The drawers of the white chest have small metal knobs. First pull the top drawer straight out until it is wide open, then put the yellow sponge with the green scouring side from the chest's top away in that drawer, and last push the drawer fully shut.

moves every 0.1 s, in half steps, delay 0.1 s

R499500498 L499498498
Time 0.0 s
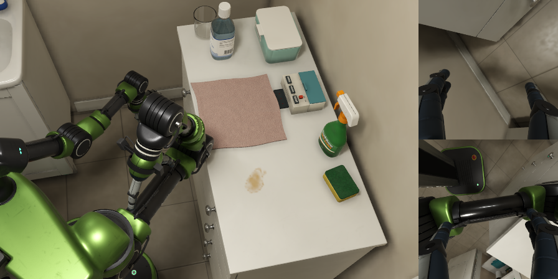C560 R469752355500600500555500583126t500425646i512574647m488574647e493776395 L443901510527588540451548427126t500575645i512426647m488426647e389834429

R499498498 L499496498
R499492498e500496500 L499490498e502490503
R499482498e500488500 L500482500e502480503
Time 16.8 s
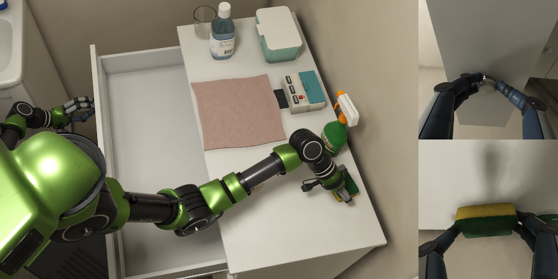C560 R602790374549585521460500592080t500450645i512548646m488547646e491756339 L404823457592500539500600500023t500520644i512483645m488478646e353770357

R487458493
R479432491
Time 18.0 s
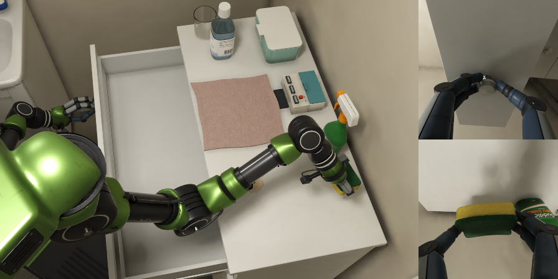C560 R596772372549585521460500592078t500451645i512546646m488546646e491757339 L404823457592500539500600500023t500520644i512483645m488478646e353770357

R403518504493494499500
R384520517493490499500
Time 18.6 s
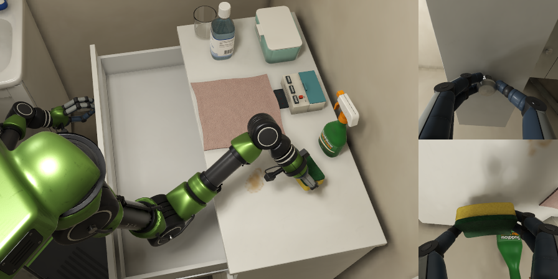C560 R568777380547585522451505587078t500451645i512546646m488546646e471766335 L404823457592500539500600500023t500520644i512483645m488478646e353770357

R390508587501478502500
R392508590503476501500
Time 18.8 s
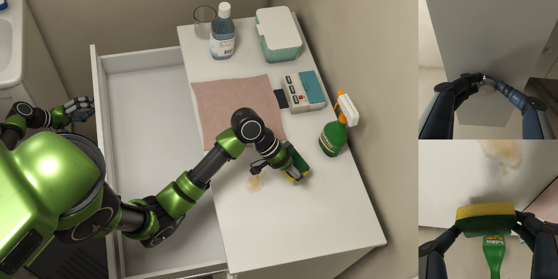C560 R559778387545586525445505584078t500451645i512546646m488546646e467767335 L404823457592500539500600500023t500520644i512483645m488478646e353770357

R392506590503476501500
R395504591504476500500
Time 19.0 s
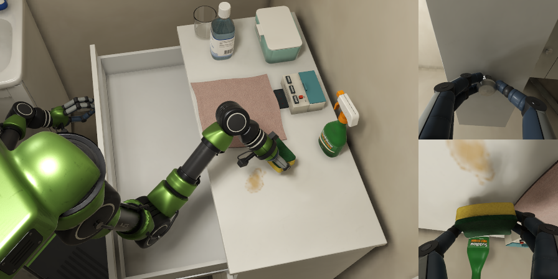C560 R550778395544585529440504580078t500451645i512546646m488546646e463768335 L404823457592500539500600500023t500520644i512483645m488478646e353770357

R394502589503474501500
R394500589505474502500
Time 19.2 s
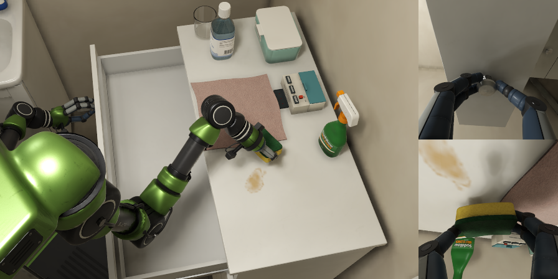C560 R541779403542585532434504575078t500451645i512546646m488546646e460769335 L404823457592500539500600500023t500520644i512483645m488478646e353770357

R391498588505474502500
R390498587505474502500
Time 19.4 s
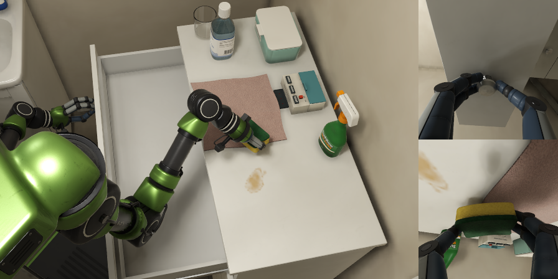C560 R532779411539585536429503570078t500451645i512546646m488546646e458769336 L404823457592500539500600500023t500520644i512483645m488478646e353770357

R388498583504474500500
R388496582504472500500
